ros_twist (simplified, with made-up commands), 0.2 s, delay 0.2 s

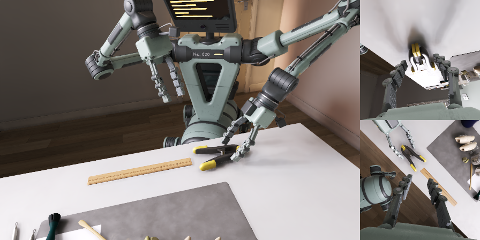R 544 -19 210, 19 37 -91, 89 -45 0, 44. L 537 153 30, 28 -50 -82, 88 48 1, 74. Camera 1100 192 476, -81 -28 -52, -29 95 -7

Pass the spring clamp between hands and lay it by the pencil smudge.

right_twist: {linear: {x: 0.000, y: 0.000, z: 0.000}, angular: {x: 0.00, y: 0.00, z: 0.00}}
right_gripper: {position: 0.044}
left_twist: {linear: {x: -0.028, y: 0.045, z: 0.165}, angular: {x: 0.00, y: 0.00, z: 0.00}}
left_gripper: {position: 0.074}
